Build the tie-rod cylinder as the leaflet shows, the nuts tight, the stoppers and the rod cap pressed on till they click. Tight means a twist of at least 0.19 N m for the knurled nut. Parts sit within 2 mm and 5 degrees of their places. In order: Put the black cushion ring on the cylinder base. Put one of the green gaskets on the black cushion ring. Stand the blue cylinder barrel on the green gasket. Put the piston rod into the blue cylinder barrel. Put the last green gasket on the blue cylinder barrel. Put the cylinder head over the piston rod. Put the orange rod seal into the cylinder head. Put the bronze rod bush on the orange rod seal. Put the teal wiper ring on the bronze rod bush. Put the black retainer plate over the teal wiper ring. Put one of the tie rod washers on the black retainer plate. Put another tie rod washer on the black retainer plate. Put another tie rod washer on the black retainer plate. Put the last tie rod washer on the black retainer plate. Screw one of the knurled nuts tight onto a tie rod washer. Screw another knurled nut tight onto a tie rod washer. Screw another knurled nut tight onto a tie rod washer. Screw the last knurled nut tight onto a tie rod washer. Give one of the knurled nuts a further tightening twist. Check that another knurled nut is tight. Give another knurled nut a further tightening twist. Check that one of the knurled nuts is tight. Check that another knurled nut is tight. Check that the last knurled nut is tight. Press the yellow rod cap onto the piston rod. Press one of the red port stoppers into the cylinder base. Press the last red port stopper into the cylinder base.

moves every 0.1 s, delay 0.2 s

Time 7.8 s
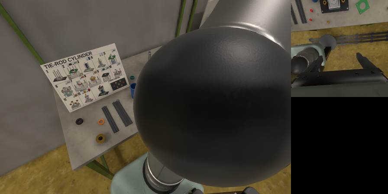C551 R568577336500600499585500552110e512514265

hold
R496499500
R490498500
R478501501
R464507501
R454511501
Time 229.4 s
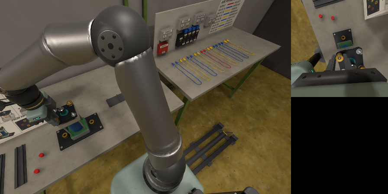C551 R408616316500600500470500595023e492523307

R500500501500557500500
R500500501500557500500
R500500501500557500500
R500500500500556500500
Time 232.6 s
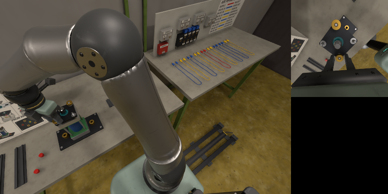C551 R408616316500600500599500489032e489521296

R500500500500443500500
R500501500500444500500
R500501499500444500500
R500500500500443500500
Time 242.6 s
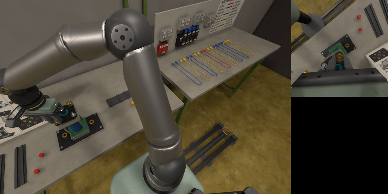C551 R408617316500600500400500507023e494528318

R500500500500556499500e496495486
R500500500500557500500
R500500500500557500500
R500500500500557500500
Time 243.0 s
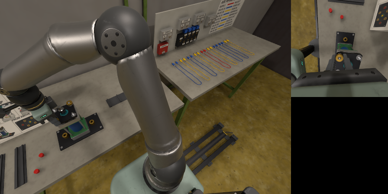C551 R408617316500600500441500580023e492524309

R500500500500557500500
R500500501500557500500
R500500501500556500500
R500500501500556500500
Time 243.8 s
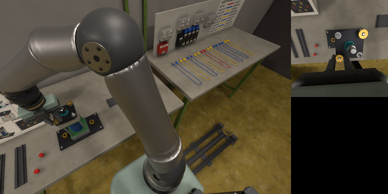C551 R408617316500600500589500546023e489522299

R500500501500557501500
R500500501500557501500e500499496
R500500500500557500500
R500500500500557500500
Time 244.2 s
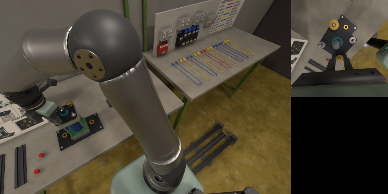C551 R408617316500600500593500462023e488521295

R499500500500557500500
R499500500500557500500
R499500501500553500500
R499500501500534501500
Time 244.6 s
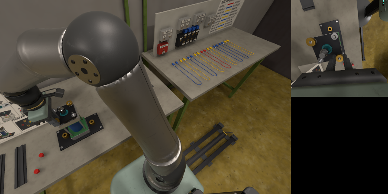C551 R408617316500600500532500405023e487521293

hold
hold
hold
R500500501500501500515
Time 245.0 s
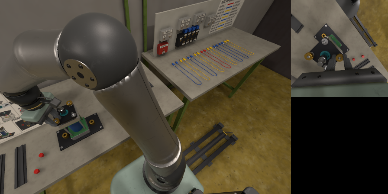C551 R408617316500600500492500400023e487521291

R500500501500500500509
hold
hold
hold
hold
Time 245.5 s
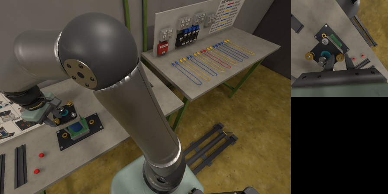C551 R408617316500600500492500400032e487521291

R500493499
R500485500
R501472501
R505463503500498500500
R517464508500491500500
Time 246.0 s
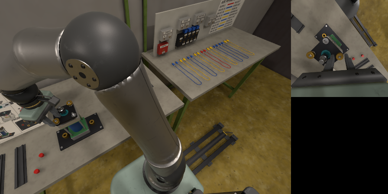C551 R408614316500600500492500400032e488520290

R529473515500483500500
R539487521500476500500
R544499523500471499507
R545507523501468499500
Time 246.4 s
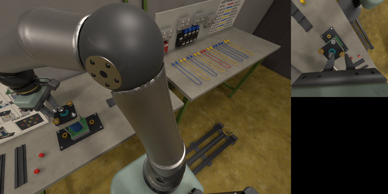C551 R415600320499600500506500400032e497517287

R544511523501467500500
R543514523500468500500
R543517523500468499500
R542519522500467499500
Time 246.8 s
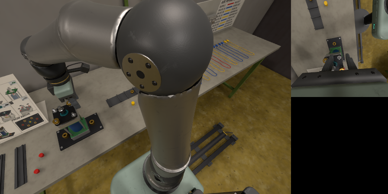C551 R435602330499600500550501414039e508515283

R542519522500467500500
R541521522500468500500
R541522522501467500500
R541522521501467499500
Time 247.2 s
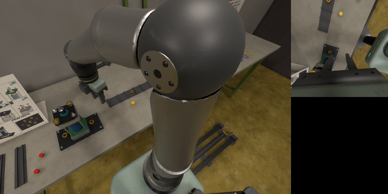C551 R453610340499600500585500448039e513514282

R541523521501468499500
R540524521500468500500
R539524521500467500500
R539525521501467499500
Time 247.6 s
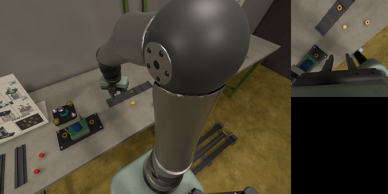C551 R472620349500600500600500494039e514514284

R539526521501468499500
R539527521501468500500
R538527520501467500500
R538528520501467499500
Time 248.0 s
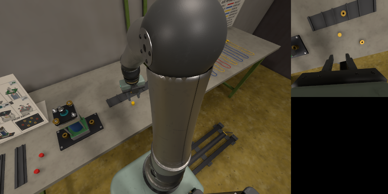C551 R489631358500600500591500542039e512515291

R538529520500469499500
R535529518500476499500
R530528515501483500500
R520522511501491500500
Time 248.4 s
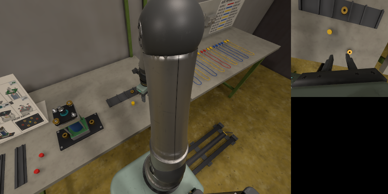C551 R506643367500600500560501580039e512519305

R511514506
R504507502500499499500
hold
hold
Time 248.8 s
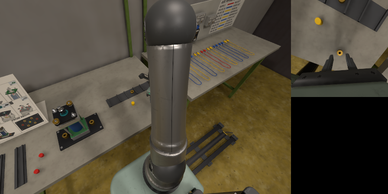C551 R516653372500600500547500588039e514523316

hold
hold
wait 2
R500505500
R500512500
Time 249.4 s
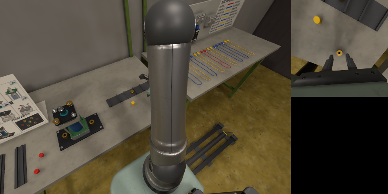C551 R516654372500600500546500589039e513523316

R500518500
R500520499
R500516500
R500510500
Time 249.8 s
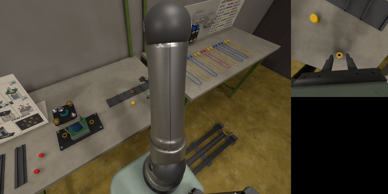C551 R516660372500600500546500589039e513525320

R500505500
R500503500
hold
hold
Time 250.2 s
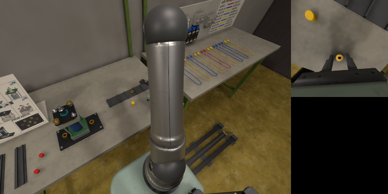C551 R516664371500600500546500589039e513527324

R500500500500500500461
hold
hold
hold
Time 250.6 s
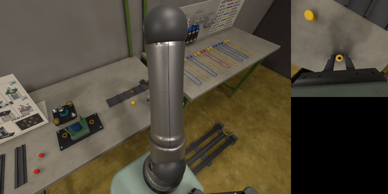C551 R516664371500600500546500589024e513528324

R500499500
R500496500
R500491500
R500483500
R500478500
